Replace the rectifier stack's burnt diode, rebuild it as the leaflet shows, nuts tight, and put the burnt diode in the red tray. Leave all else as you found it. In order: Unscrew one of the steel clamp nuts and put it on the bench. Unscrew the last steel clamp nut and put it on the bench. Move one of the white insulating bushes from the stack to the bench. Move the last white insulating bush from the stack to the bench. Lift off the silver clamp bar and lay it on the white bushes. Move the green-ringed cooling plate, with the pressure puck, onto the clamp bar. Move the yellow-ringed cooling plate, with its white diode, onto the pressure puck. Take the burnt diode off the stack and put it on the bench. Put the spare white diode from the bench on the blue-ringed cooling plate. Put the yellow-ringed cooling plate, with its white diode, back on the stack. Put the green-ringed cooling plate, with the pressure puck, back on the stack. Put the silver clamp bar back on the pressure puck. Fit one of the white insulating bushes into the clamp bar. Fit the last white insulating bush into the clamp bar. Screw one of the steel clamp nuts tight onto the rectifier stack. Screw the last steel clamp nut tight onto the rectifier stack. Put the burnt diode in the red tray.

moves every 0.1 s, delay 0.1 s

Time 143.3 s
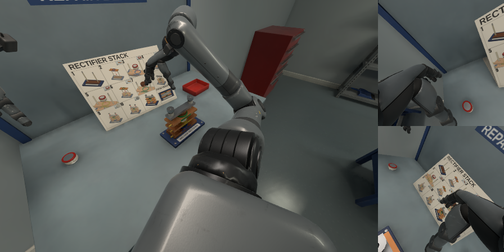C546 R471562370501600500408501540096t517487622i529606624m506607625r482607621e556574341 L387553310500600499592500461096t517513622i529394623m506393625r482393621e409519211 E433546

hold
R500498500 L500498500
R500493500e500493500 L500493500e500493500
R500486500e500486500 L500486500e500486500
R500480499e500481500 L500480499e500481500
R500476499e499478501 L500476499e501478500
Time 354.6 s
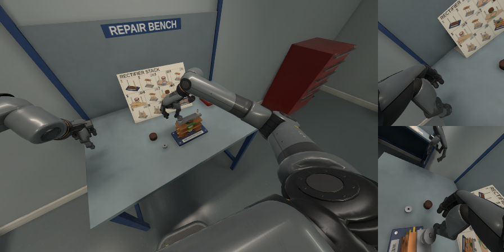C547 R479609369500600500400500504026t517528623i526571625m506570624r487540567e575576320 L399605327500600500547500412053t517489623i527419625m506419624r487460566e375534226 E480547

R518501493t499493501
R514501487t501490502
R510502485t504486502
Rt506483503
R507502491t512480504
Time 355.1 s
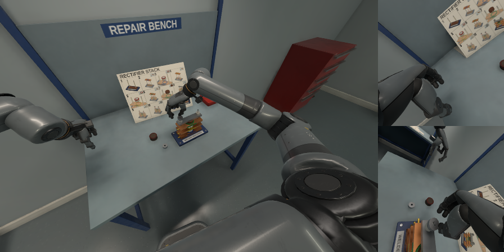C547 R485609367499600501400499503020t507534620i526571625m506570624r487540567e581576316 L400606327500600500547500412053t517489623i527419625m506419624r487460566e376534225 E480547

Rt514477504
Rt516475504 L503497497
Rt517473504
Rt519472503
R507503491t520469502i500502499m500503500
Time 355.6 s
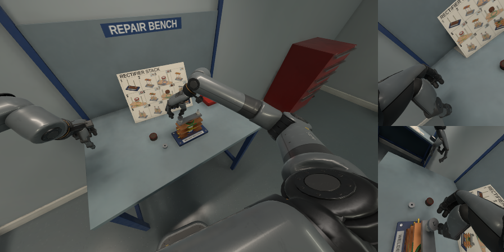C547 R485608368499600501400499503023t509531621i526571625m506570624r487540567e581575316 L400606327500600500547500412053t517489623i527419625m506419624r487460566e376534225 E480547

R504502495t517468502
R501500498t517467502i500502500
R503496497t516469501 L503497496
R506491495t514471500
R505486496t501501500 L501498497
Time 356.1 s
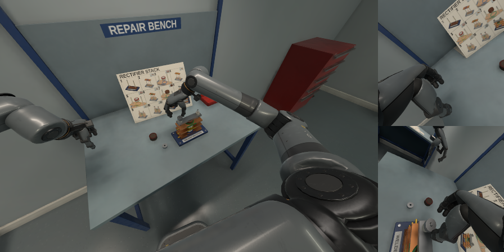C547 R484608369500600500400500503052t522505624i526573625m506573624r487541567e579575318 L400606328500600500547500412053t517489623i527419625m506419624r487460566e376534226 E480547

R504487496t492518501
R506490493t491521500 L497502500
R508493492t494515499 L498501499
R507496495
R503498498t499503500
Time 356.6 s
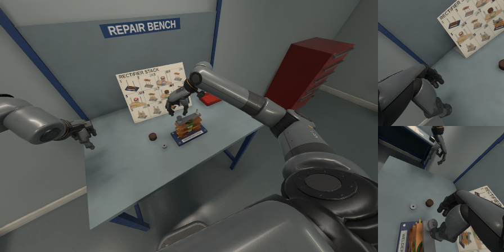C547 R487602366500600500400500504040t518517624i526573625m506573624r487541567e582573317 L399605327500600500547500412053t517489623i527419625m506419624r487460566e375534225 E480547

R501500500 L501500501
hold
R501500500 L500500502
hold
hold
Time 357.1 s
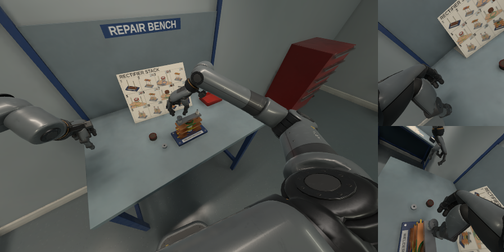C547 R488601366500600500400500504037t517520624i526573625m506573624r487541567e583573317 L399605327500600500547500412053t517489623i527419625m506419624r487460566e375534226 E480547

L501500499
hold
hold
R500509501t500504500i500496500m500496500
R500518501t500505500i499495500m500495500
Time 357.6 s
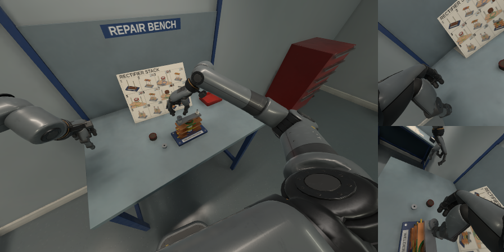C547 R488601366500600500400500504037t517520624i526573625m506573624r487541567e583573317 L399605327500600500547500412053t517489623i527419625m506419624r487460566e375534226 E480547

R501521500t500505500i499495500m500495500
R501517500t500504500i499494500m500495500
R500510500t500504500i499494500m500495500
Rt500504500i499494500m500495500
R500501499500501499500t500499500i500500499m500495500
